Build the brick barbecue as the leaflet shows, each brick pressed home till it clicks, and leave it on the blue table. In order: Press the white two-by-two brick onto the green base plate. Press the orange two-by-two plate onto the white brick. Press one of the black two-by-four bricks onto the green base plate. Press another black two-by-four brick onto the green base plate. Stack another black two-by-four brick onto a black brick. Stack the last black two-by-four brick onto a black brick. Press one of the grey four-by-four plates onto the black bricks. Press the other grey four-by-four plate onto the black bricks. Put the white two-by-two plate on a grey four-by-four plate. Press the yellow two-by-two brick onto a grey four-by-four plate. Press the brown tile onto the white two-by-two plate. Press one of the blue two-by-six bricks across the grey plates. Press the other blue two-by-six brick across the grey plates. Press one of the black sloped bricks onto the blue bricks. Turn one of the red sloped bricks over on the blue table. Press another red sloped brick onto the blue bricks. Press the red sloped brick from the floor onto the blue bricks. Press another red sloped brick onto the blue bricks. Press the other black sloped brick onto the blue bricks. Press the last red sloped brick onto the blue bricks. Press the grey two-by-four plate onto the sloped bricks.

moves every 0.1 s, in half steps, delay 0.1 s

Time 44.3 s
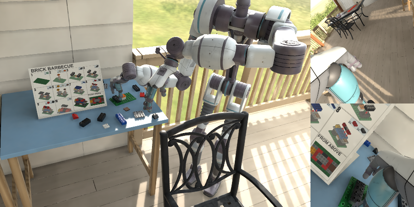C533 R448740636500600502440498580047t521512653i521604654m509555593e556725671 L508667514500600500554500584119t521513652i530370654m506370654e630597495

hold
hold
Rt500502500i500498500
Rt500506500i500494500
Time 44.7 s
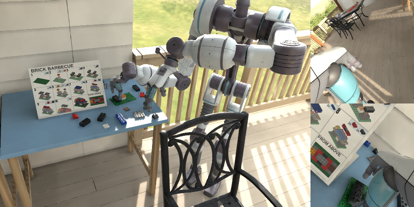C533 R448740636500600502440499580047t521512653i521603654m509555593e556725671 L508666514500600500554500584119t521513652i530370654m506370654e630598494

Rt500509500i500491500
Rt500511500i501490500
Rt500511500i501490500
Rt500510500i501489500
